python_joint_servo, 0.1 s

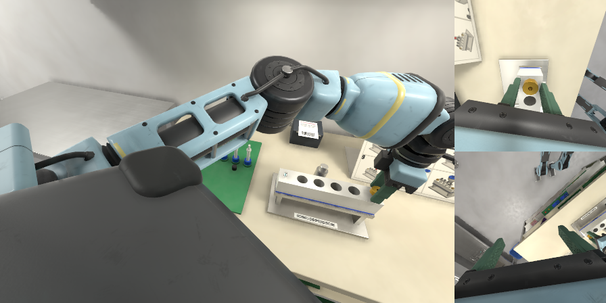R joints 4 131 41 106 -44 98 -141, 349 -314 1304, 0 0 -100, 0 100 0, 110. L joints 116 0 -111 53 110 -80 158, 582 13 1019, 0 1 -100, -95 -32 0, 40. Torso joints 481. Base. Head 48 43. Camera 115 62 1409, 49 55 -68, 75 -67 0
right.servo_j([0.073, 2.290, 0.723, 1.851, -0.764, 1.712, -2.454])
right.gripper.move(0.110)
left.servo_j([2.021, -0.002, -1.930, 0.919, 1.928, -1.405, 2.754])
left.gripper.move(0.040)
torso.move(0.481)
base.move(0.000, 0.000, 0.000)
head.move(0.842, 0.744)

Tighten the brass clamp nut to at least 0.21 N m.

left.servo_j([2.022, -0.001, -1.931, 0.920, 1.929, -1.406, 2.788])
head.move(0.841, 0.745)
